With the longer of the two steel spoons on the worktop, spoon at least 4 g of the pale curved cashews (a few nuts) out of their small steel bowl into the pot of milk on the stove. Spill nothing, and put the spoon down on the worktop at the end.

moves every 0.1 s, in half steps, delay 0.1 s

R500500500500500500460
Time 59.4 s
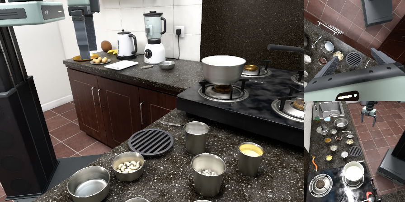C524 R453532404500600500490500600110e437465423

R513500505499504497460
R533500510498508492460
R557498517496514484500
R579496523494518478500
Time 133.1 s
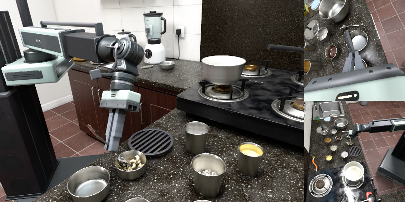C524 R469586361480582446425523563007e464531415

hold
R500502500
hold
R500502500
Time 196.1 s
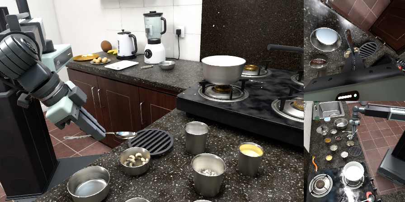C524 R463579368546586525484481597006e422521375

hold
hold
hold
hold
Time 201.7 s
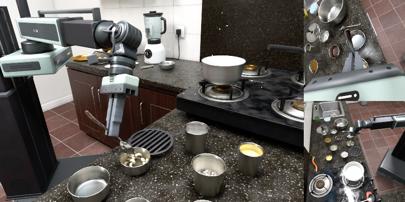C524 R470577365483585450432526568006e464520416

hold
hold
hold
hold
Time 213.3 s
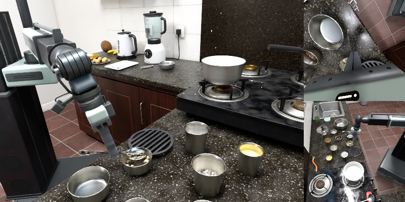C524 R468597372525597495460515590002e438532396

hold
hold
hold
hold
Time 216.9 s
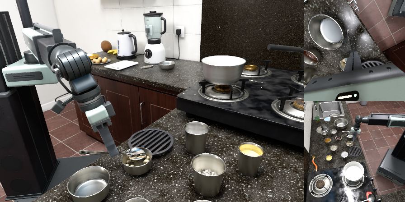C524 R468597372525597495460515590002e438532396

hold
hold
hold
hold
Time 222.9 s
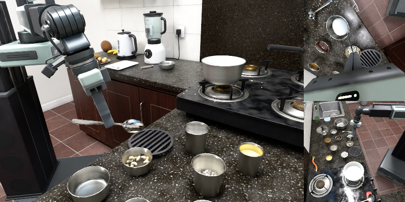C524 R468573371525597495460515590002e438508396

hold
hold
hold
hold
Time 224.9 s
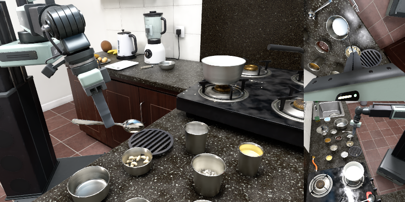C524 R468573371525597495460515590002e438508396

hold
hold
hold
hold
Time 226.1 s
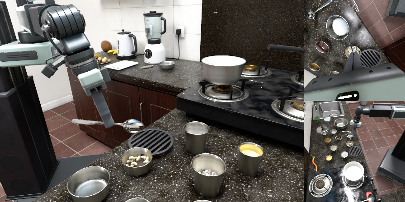C524 R468573371525597495460515590002e438508396

hold
R503500502500502500500
R514498515502508497500
R530496529504514493500
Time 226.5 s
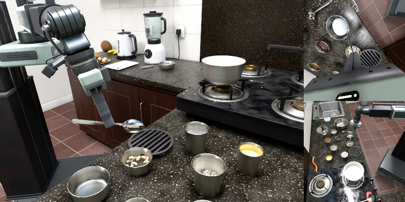C524 R468573372524597495460515591002e438508396

R547494546506522490500
R561492558508530486500
R566490561511532485500
R567490560511532485500
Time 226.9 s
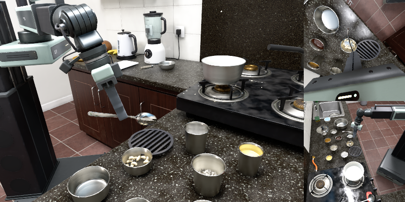C524 R478572381531595495477513596002e443508405

R566488557509532484500
R565488556510532483500
R563486555512532484500
R562486552511532485500
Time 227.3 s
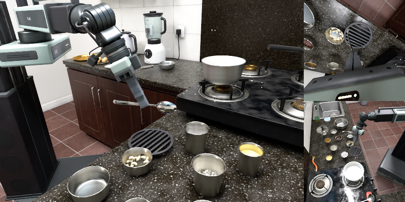C524 R493570394540591493502507600002e449508417

R563486550509532484500
R562486549509532484500
R560484548509532484500
R558482547512532484500
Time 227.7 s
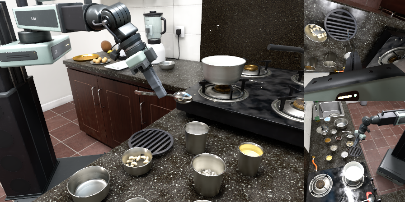C524 R507567405547587488527498596002e456508430

R556484544512534484500
R551484539509532484500
R541488533507524488500
R528490523505518491500
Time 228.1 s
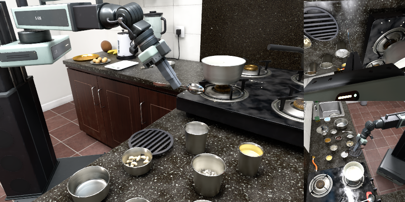C524 R519564415553583482549487586002e463508442

R516494512503510495500
hold
hold
hold
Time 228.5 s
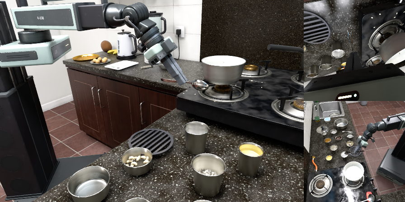C524 R523563418555581479556483581002e465508446

hold
hold
R499502502
R499510502e500510500
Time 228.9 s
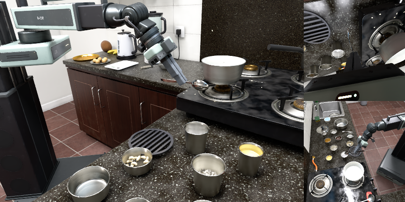C524 R523563418555581479556483581002e465508446

R500522500e500522500
R501536498e501534498
R500546500e504542498
R500556500e506544497
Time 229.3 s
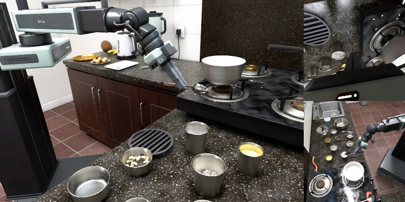C524 R523567418555581479556483581002e465513446

R500556500e507544495
R500552500e504544498
R500550500e501542498
R500552500e503542499
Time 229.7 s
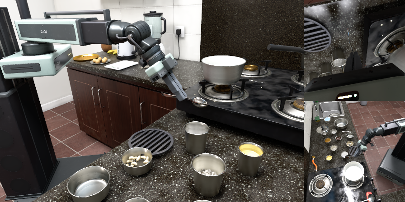C524 R523578418554582480556483581002e466523446

R500550500e500544500
R500550500e500544500
R500552500e501544498
R500552500e501544498
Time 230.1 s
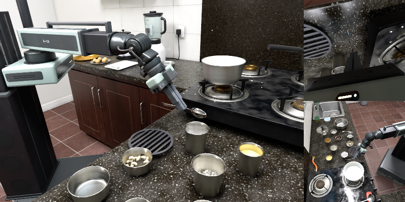C524 R523588418554582480556483581002e466533446

R500548500e500542500
R500546500e497544501
R498538499e492544502
R497524501e494530503
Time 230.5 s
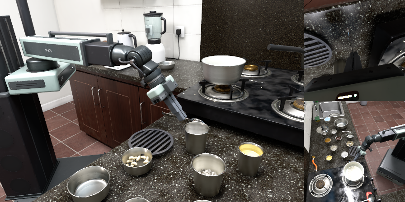C524 R523598418554582480556483581002e466543446

R499508502
hold
hold
hold
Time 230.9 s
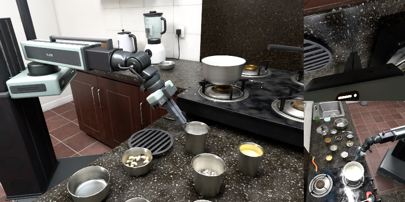C524 R523601418555581479556483581002e465547446

hold
R500502500
hold
R500504500
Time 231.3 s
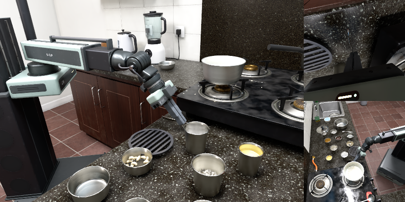C524 R523601418555581479556483581002e465547446

R500506500
R500508500
R500508500
R500508500
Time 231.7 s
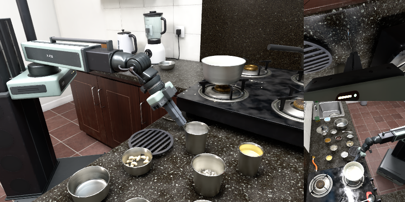C524 R523602418555581479556483581002e465548446

R500508500
R500508500
R498508499
R498508499
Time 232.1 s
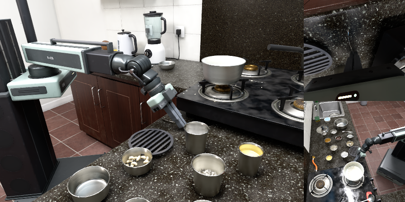C524 R523604418555581479556483581002e465550446

R500506500
R500500500
hold
hold
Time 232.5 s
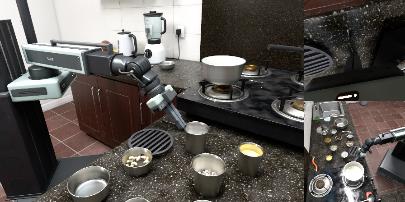C524 R523605418555581479556483581002e465551446

hold
hold
R500500500500500500513
hold
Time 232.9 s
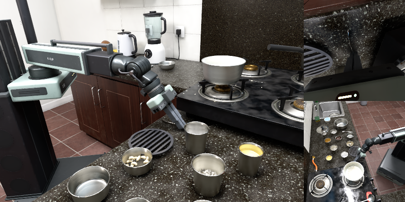C524 R523605418555581479556483581002e465551446

hold
hold
R500500500500500500508
hold
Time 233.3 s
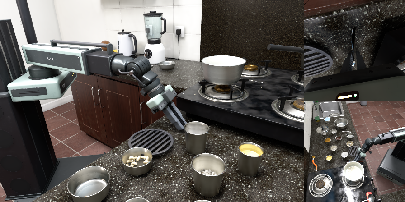C524 R523605418555581479556483581015e465551446

R500498500500500500510
hold
hold
hold
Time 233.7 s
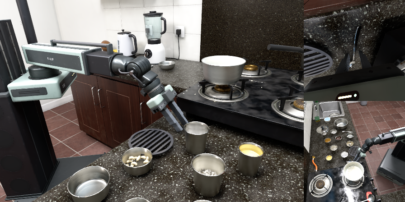C524 R523605418555581479556483581032e465551446

hold
hold
R500496500
R500486500e501486498
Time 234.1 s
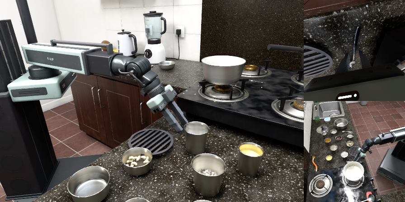C524 R523605418555581479556483581032e465551446

R500478500e501478498
R500480500e501480498
hold
hold
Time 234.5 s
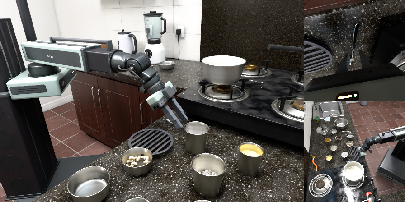C524 R523602418555581479556483581032e465548446

hold
hold
R495496504494502499504
R492490509487504499500
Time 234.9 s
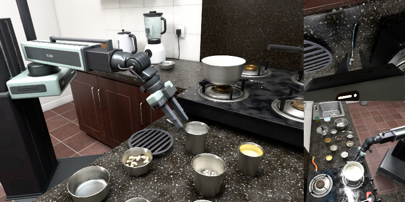C524 R523601418555581479556483581032e465547446

R487484515478506499500
R485478519473506498500
R485476519476506498500
R489482515483504497500
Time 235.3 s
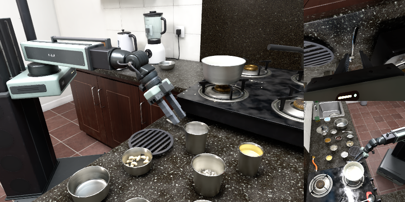C524 R520598421555576465559494581036e462547457

R494490506491502499500
hold
hold
R500500500
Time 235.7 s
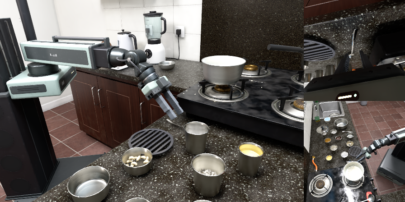C524 R519596423555572458560500580036e460547463

R500510500e500510500
R500524500e500524500
R500534500e500534500
R500530500e498532499
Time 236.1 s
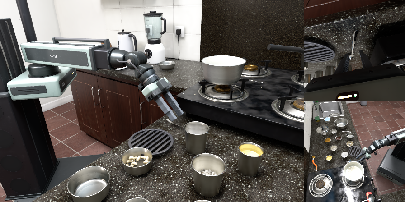C524 R519598423555572458560500580036e460550463

R500516500e500518500
R500504500
hold
hold
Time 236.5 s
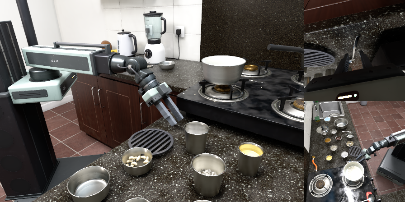C524 R519602423555572458560500580036e460554463

hold
hold
R500502500
R500504500
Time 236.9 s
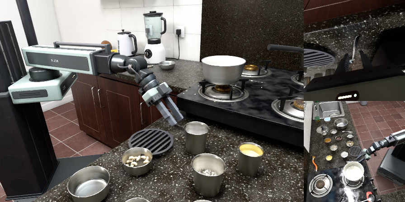C524 R519602423555572458560500580036e460554463

R500506500
R500506500
R500508500e498510499
R500508500e498510499
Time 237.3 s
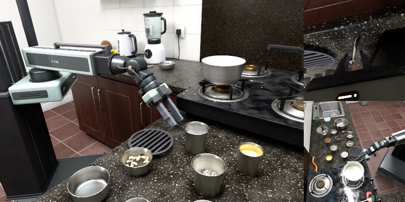C524 R519604423555572458560500580036e460555463

R500508500e498510499
R500506500e500506500
R500504500e500504500
hold
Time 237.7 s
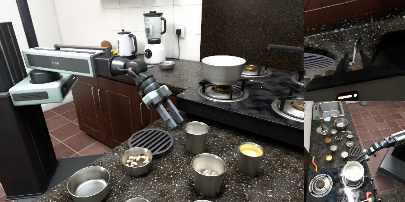C524 R519605423555572458560500580036e460557463

hold
R493500496
R488500493500502500500
R487500490500504500500
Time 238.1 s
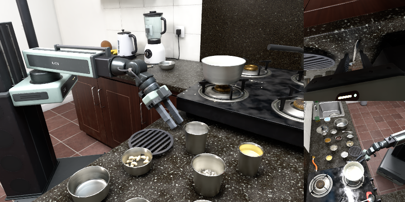C524 R518605422555572458560500580036e459557463

R487500490
R487500490500502500500
R487500490500504500500
R487500490
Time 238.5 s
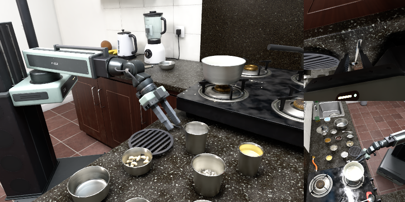C524 R515605420554572457562500579036e457557462

R487500490500502500500
R489500491500502500500
R491500492500502500500
R499498495498502499500
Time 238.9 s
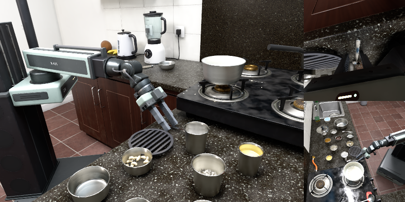C524 R513605418553572456564500577036e455557461

R510496494498502499500
R521498491498502499500
R526498487499504497500
R528498488
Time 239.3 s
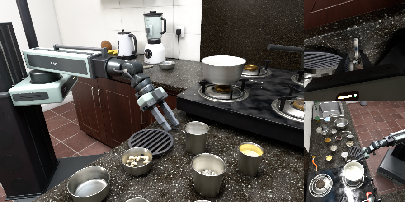C524 R514605417553572455565500576036e457557460

R528500488500502500500
R522500490500502500500
R515500495500502500500
R505498499
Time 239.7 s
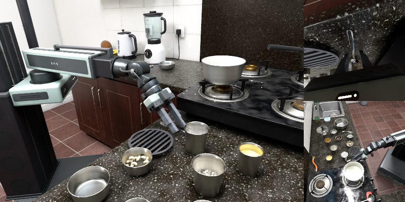C524 R520605414552572454566500575036e463557458

R503498499
hold
R500500500
R500500500500502500500
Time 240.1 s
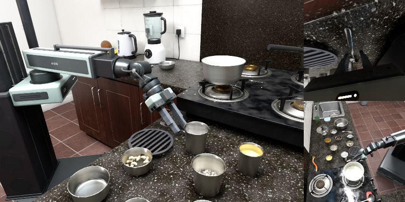C524 R521605414552571453567500575036e464557458

R498500499500506500500
R497500498500510500500
R494498499500514500500
R494498499498514499500
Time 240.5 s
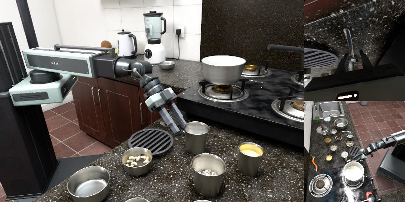C524 R521605413550571451570500572036e465557459

hold
R498500499500502500500
hold
hold
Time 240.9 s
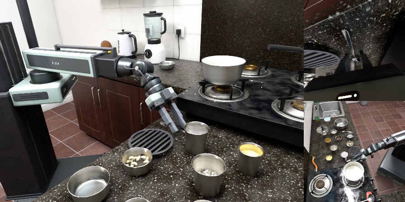C524 R520605413547571448574500567036e466557460

hold
R500502500
R500506500
R500506500
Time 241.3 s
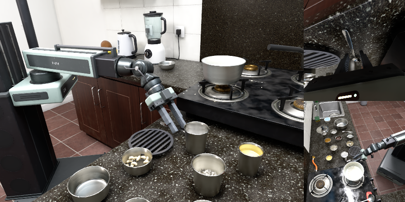C524 R520605413547571448574500567036e466557460

R500506500
R500508500
R500508500
R500500500
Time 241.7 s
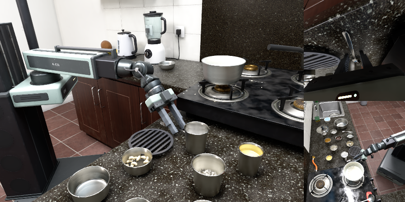C524 R520606413548571447574500567036e466559460

hold
hold
hold
hold
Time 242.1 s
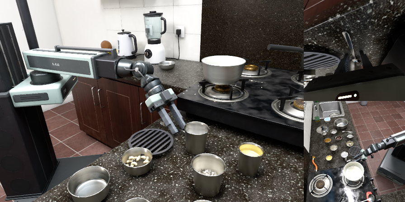C524 R520606413547571448574500567036e466558460

hold
hold
hold
R500500500500500500464
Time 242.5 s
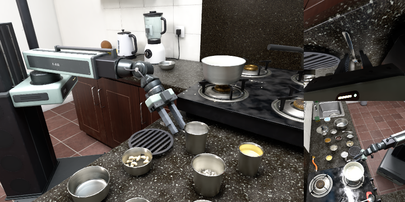C524 R520606413547571448574500567036e466558460

hold
hold
hold
hold
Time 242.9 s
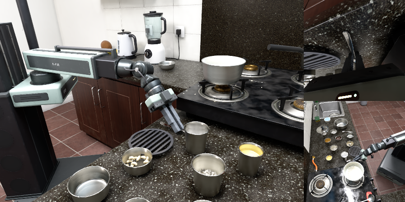C524 R520606413547571448574500567007e466558460

hold
hold
hold
R502498501
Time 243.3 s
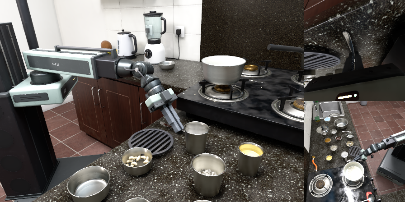C524 R520606413547571448574500567006e466558460

R502488501e500488500
R500474500e500474500
R498460499e500462500
R500452500e497458501
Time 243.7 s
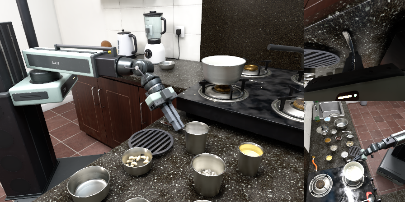C524 R520603413547571448574500567006e466556460

R500442500e495456504
R500444500e495456504
R500446500e496456502
R500446500e499456502
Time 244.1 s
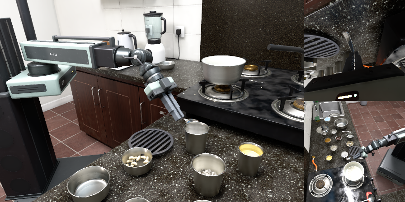C524 R520593413548570447574500567006e465546461

R500450500e499456502
R500450500e500456500
R500450500e499456502
R500450500e499456502
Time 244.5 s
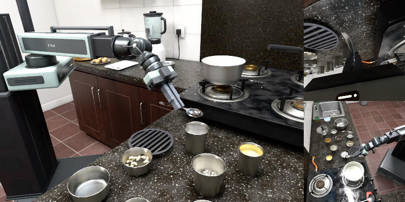C524 R520582413548570447574500567006e465536461

R500450500e500456500
R500450500e500458500
R500454500e500456500
R500462500e505456496
